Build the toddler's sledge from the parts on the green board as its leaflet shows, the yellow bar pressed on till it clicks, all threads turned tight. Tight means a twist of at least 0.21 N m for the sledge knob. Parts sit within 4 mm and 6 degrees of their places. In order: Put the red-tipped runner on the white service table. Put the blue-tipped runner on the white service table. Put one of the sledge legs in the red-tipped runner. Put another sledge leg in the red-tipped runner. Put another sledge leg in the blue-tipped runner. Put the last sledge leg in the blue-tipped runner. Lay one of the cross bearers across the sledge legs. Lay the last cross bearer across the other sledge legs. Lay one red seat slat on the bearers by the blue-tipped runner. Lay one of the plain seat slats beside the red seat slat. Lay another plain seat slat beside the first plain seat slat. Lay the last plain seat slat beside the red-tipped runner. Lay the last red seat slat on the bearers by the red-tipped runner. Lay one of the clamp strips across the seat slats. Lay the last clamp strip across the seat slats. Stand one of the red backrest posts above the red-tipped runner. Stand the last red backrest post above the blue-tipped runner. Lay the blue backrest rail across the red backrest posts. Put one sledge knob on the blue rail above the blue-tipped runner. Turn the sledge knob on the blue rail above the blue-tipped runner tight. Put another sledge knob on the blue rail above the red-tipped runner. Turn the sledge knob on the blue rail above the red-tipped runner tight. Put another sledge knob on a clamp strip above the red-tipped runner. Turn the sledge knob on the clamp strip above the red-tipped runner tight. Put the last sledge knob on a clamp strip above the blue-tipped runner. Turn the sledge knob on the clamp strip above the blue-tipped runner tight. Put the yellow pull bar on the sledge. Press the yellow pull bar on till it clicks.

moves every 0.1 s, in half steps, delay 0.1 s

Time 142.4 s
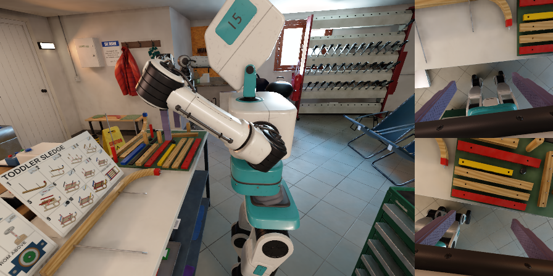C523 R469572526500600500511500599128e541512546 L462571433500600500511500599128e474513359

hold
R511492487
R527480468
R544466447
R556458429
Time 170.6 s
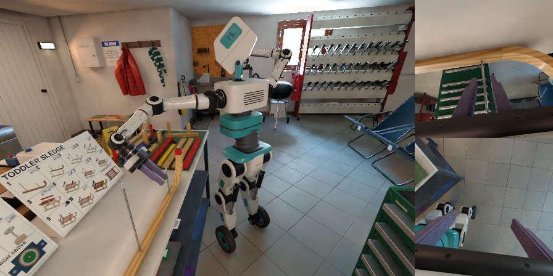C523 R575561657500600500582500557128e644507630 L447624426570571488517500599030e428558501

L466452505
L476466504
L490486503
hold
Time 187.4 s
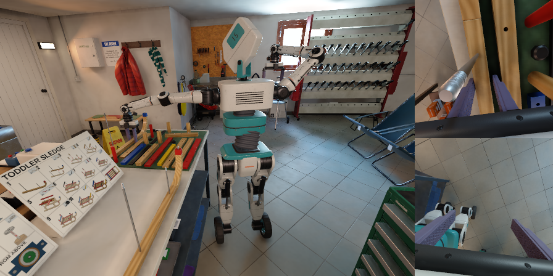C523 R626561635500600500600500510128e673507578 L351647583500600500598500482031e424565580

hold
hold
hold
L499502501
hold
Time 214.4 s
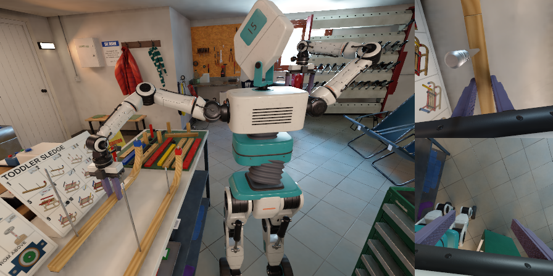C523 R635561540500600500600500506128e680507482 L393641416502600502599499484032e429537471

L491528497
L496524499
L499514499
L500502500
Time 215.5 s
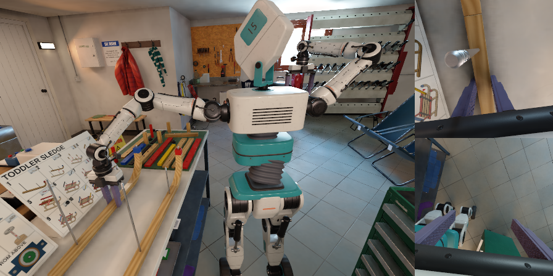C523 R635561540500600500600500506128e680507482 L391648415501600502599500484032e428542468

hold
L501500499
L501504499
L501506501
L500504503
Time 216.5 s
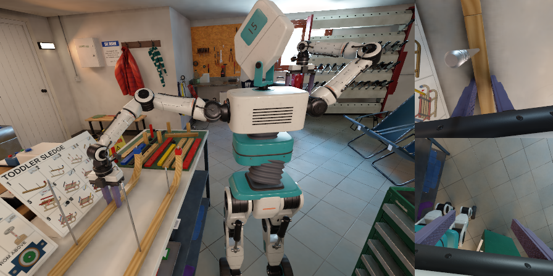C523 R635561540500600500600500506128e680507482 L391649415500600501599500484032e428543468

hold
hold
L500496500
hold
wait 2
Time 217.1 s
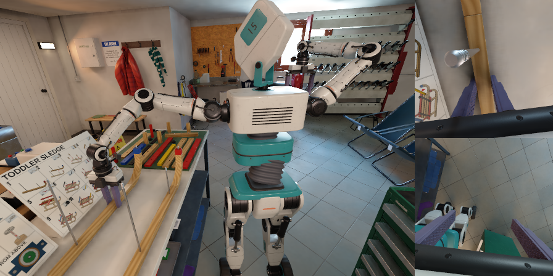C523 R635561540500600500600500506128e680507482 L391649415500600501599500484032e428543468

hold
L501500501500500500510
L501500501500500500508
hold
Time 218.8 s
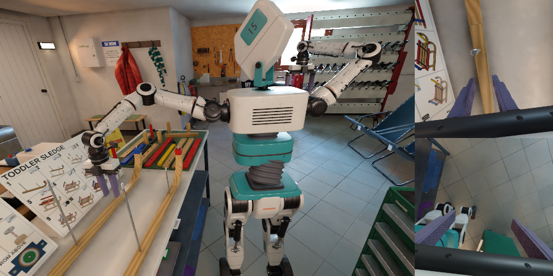C523 R635561540500600500600500506128e680507482 L391634415501600501599499484040e429537471

hold
hold
L500502497
hold
L500500500
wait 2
L500524494499500501500
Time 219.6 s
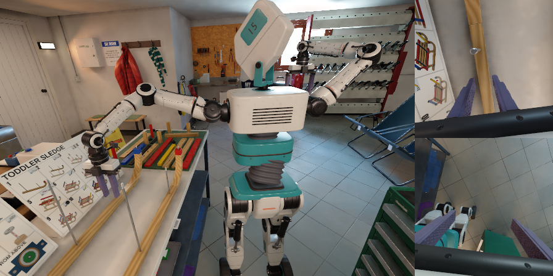C523 R635561540500600500600500506128e680507482 L391635415501600502599499484040e429537471

L498546490
L498548493499500501500
L498538496
L501534499
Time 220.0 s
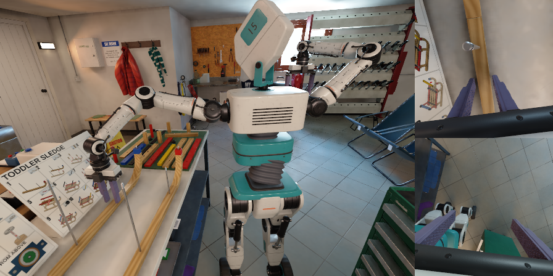C523 R635561540500600500600500506128e680507482 L391642414500600501599500484040e428541469

L500530500
L500518500
hold
hold
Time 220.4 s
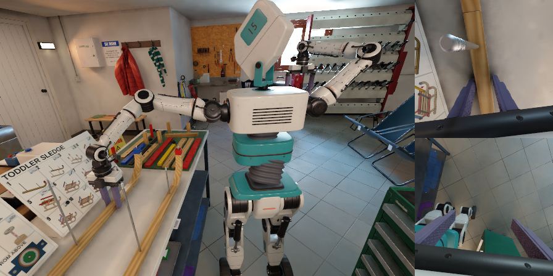C523 R635561540500600500600500506128e680507482 L391648413500600501599500484040e427544467

L500500500500500500460
hold
hold
hold
hold
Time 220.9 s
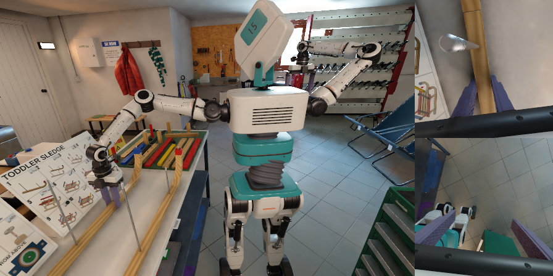C523 R635561540500600500600500506128e680507482 L391648413500600500599500484032e427544467

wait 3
L500500503
L502500507
L502500510
L500500508500498500500
L499500504
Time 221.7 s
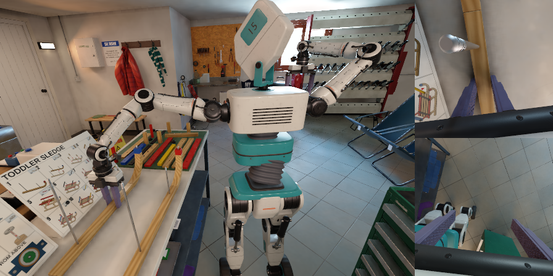C523 R635561540500600500600500506128e680507482 L391648415500600500599500484032e428543468

hold
hold
L500500503500500500510
L500500503500500500508
L500500500
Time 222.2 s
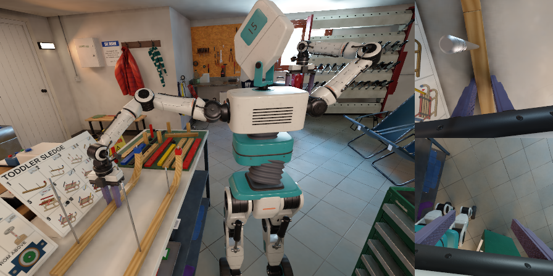C523 R635561540500600500600500506128e680507482 L391648415500600500599500484032e428543468

hold
L501482499
L500454500
L500436500
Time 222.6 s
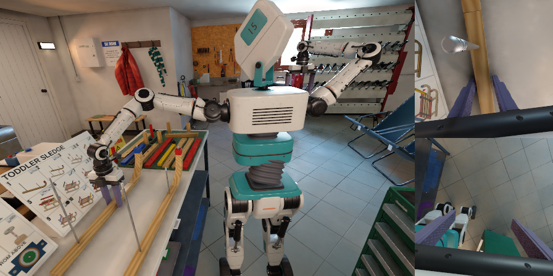C523 R635561540500600500600500506128e680507482 L391646415500600500599500484040e428540470

L500434500e510468512
L500450500
L500478500
hold
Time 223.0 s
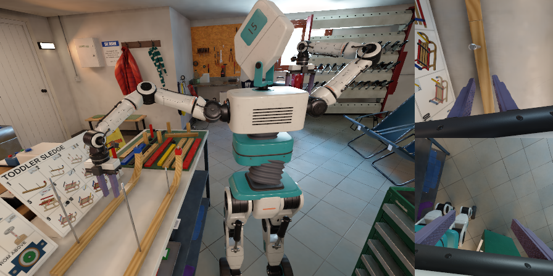C523 R635561540500600500600500506128e680507482 L391634415500600500599500484040e430536472

hold
hold
L500466500500500500503
L500428503500500500505
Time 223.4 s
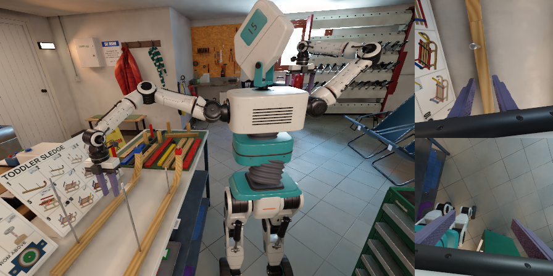C523 R635561540500600500600500506128e680507482 L391633415500600500599500484040e430535473

L505402515
L509390531503502500508
L516396556507504498500
L525416581508506497500e541444550
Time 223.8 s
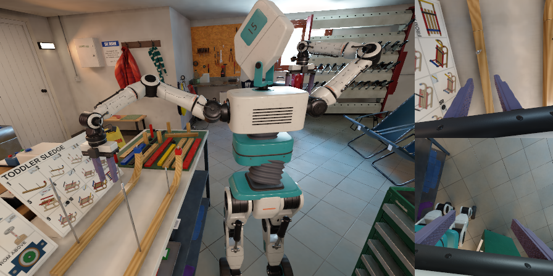C523 R635561540500600500600500506128e680507482 L392613419499600501599501484048e434527478

L531442601510508496500e548448560
L535464614511508497500
L537484621513508495500
L537496624513510495500
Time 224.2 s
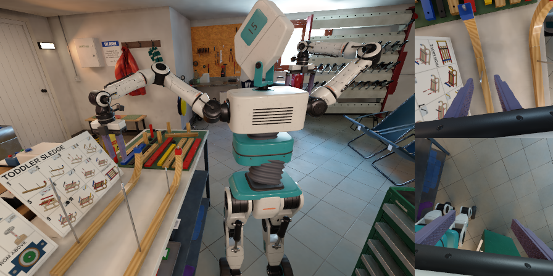C523 R635561540500600500600500506128e680507482 L399599440501600507598501478048e445516491

L537502624513510495500
L537502624513510495500
L538500625514510494500e558484547
L539500625514508494500e559484542
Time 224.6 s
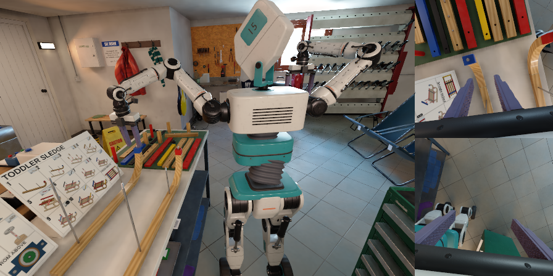C523 R635561540500600500600500506128e680507482 L407598467504599516596500471048e457512506

L537500624513508495500
L536500622513510495500
L537500624513510495500
L538498622513508495500
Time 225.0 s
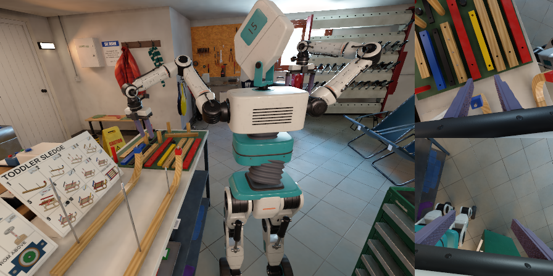C523 R635561540500600500600500506128e680507482 L415598495509597524594500465048e471510515

L538498622513508495500
L537498621511510494500e544500520
L537498621511510494500
L538500622514508494500
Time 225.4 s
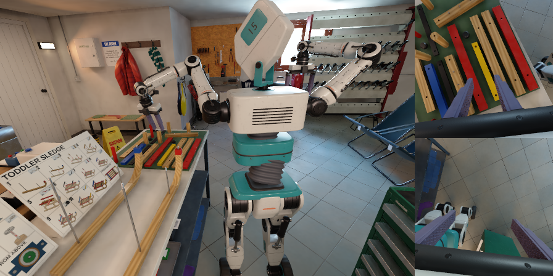C523 R635561540500600500600500506128e680506482 L424598522515594531591500458048e482511522

L538502622514508494500
L536504622511508494500
L536508622511508494500e519516515
L537512621513510495500e512516514
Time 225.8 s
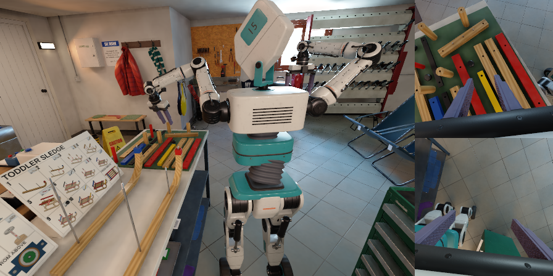C523 R635561540500600500600500506128e680506482 L433599549521590537588499452048e490514527

L536516619513510495500e506524517
L536522619511508494500e500530520
L534526618511506494500e495536520
L534528618511508494500e489542520
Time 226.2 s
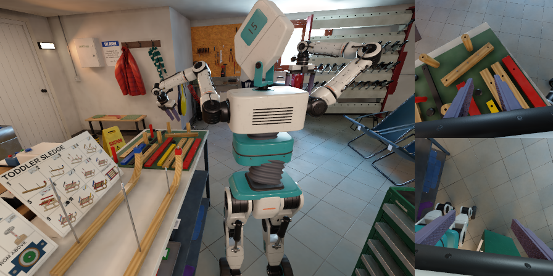C523 R635561540500600500600500506128e680507482 L443603579529586543583499445048e492522532

L534530618511508494500e484548520
L533532617513506495500e479552522
L533532614513508493500e475562518
L530530611511506494500e468574519
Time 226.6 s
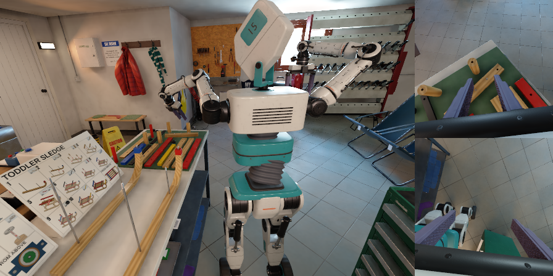C523 R635561540500600500600500506128e680507482 L451609602535582546580499440048e489530536

L524526591510504496500e473570513
L519518565508504497500e476556508
L507508534
hold
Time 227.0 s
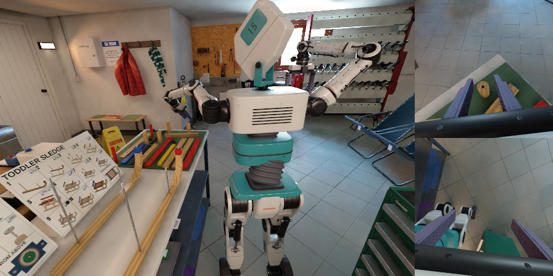C523 R635561540500600500600500506128e680507482 L457615622541577548577499436048e483546539

hold
hold
hold
hold
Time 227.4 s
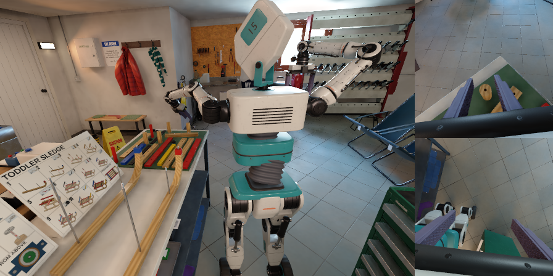C523 R635561540500600500600500506128e680507482 L457615623541577549577500436048e482546539

L499500501
L496500502
hold
hold
L500500500
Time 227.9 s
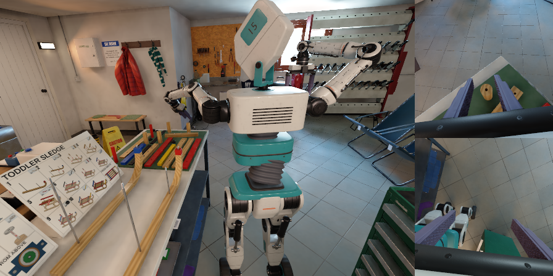C523 R635561540500600500600500506128e680507482 L457615623541577549577500436048e482547539

hold
L500514500
L503538500
L503552500
L501550499e503538506
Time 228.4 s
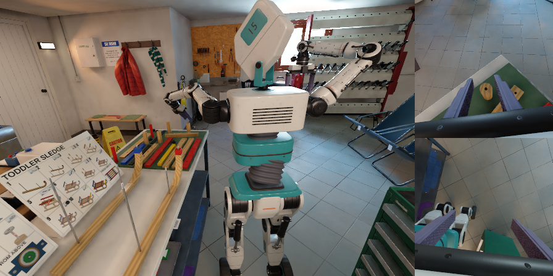C523 R635561540500600500600500506128e680507482 L457619623541577549577500436048e481549539

L501542499e502532504
L503534500
L500530500
L497530500
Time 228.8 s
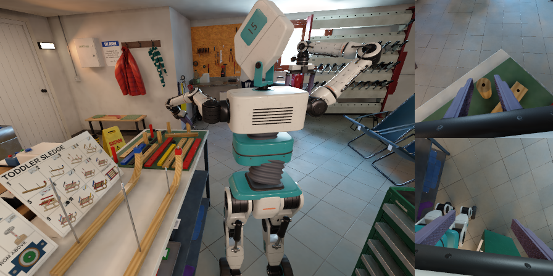C523 R635561540500600500600500506128e680507482 L458629623541577549577500436048e481556540

L499524499
L500510500
hold
hold
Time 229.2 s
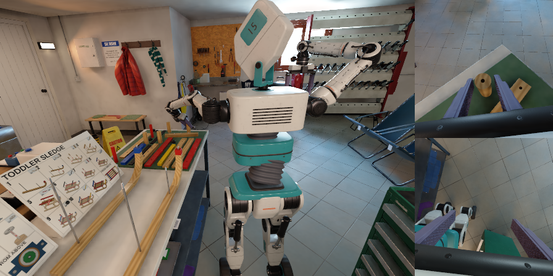C523 R635561540500600500600500506128e680507482 L457633623541577549577500436048e481559539

L500500500500500500460
L500500500500500500460
L500500500500500500460
hold
L500500500500500500460
L500500500500500500470
